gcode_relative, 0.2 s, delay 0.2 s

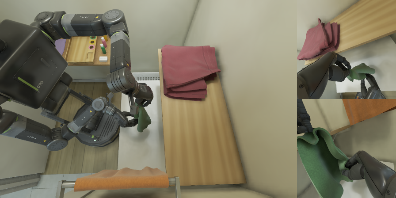R 518 -3 222, 77 42 -49, 55 -82 17, 0, tips 16 39 125, 23 51 126, 4 50 126, -13 47 122, -28 49 109. L 529 30 382, -16 -15 -97, -78 -59 22, 0, tips 15 -45 123, 26 -57 126, 5 -46 121, -10 -43 56, -22 -42 51. Base. Camera 617 -182 987, -10 38 -92, 95 31 3

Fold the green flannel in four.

T1 G91 G1 X-1.3 Y-0.4 Z5.0 A-3.1 B0.4 C4.0 S0.0
T2 G91 G1 X-7.3 Y13.1 Z-0.2 A0.1 B-0.9 C-1.5 S0.0
